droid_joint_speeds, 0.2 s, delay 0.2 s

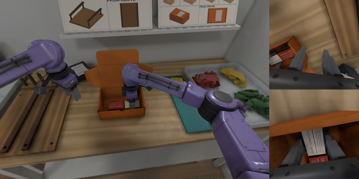R joints 81 18 97 76 -63 -111 4, 561 -46 849, 0 0 -100, -100 3 0, 59. L joints 108 49 84 99 -44 -113 51, 526 208 990, 9 0 -100, 59 81 5, 43. Torso joints 681. Base. Head -7 46. Camera 130 -10 1398, 69 -8 -72, -12 -99 0

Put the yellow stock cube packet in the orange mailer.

[0.33, 0.29, 0.08, 0.26, 0.39, -0.27, 0.45, 0.12, -0.01, -0.02, 0.00, -0.02, 0.00, 0.00, 0.00, 0.55, 0.001, 0.000, 0.000, 0.00, 0.00, 0.00]
